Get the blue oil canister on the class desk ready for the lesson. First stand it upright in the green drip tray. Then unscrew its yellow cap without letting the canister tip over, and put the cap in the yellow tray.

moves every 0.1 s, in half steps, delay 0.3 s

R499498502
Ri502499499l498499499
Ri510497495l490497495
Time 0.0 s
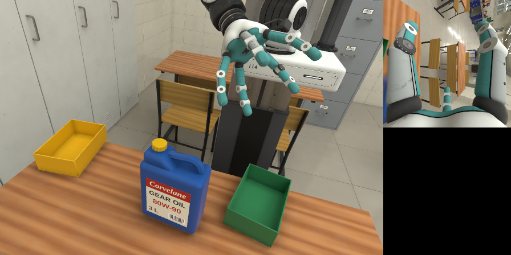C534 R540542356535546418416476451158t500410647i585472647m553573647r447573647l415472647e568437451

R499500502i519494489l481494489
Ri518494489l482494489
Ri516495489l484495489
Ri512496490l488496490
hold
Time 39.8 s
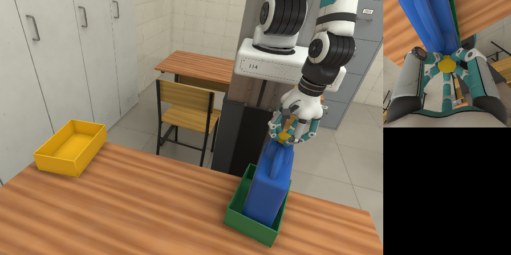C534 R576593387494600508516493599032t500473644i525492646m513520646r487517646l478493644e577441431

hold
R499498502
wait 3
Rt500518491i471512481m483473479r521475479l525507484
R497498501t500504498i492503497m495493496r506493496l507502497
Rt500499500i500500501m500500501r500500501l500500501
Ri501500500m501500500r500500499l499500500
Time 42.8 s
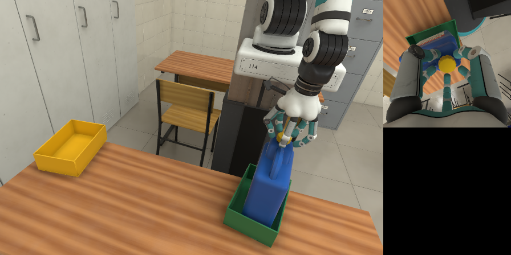C534 R575593387500600509596502473053t500466646i532489647m520528647r480528647l467490646e576441430

R496500503502610505500
R496500503502610505500
R498500504502612505500
R499500502502598505500
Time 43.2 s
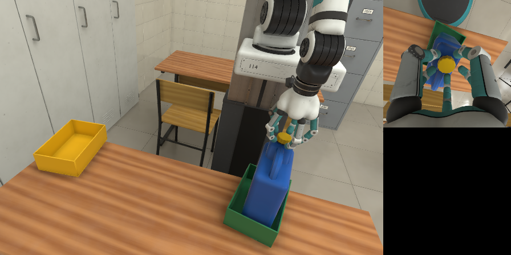C534 R575593387503600509546507411053t500466646i532489647m520528647r480528647l467490646e575441430

R499500502503556504500
R497500501502518501500
hold
hold
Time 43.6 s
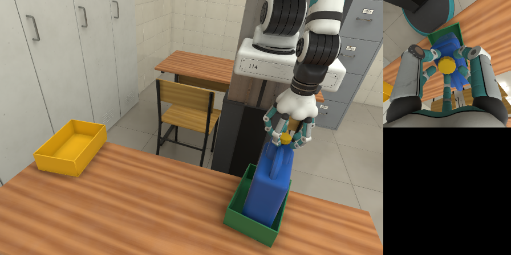C534 R575593387505600508474509404053t500466646i532489647m520528647r480528647l467490646e574441430

hold
R498498504501544503500i499500500m499499500r500499500
R500498504503586506500t500502500i497501499m497497499r502497499l503501499
R501498503505604507500t500509497i487504495m492489495r508489495l513504495
R499500502505598507500t500502500i497501500m498498500r502498500l502501500
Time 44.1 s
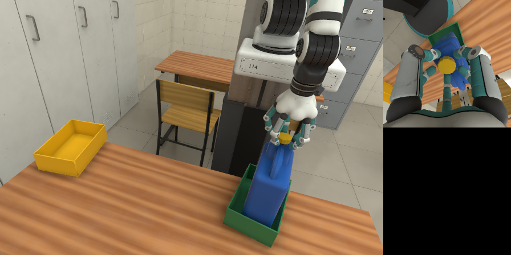C534 R575593387505600508471509405053t500466646i532489647m520528647r480528647l467490646e574441430

R497500501504564505500t500503501i498501501m498498501r502498501l502500501
Rt500501502i503499502m503504502r497503502l495498502
R499498502500504500500t500503501i503499501
Rt500505500
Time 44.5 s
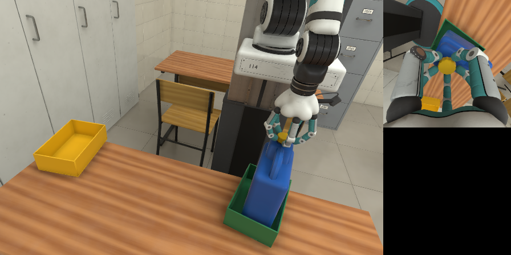C534 R575593387506600508418509444040t500471645i525492644m516522644r484523645l474492644e574441430

Rt500505500
Rt500505500
Rt500505497i492503497m495494497r505493497l507502498
Rt500515491i478507489m486481489r514480489l521507490
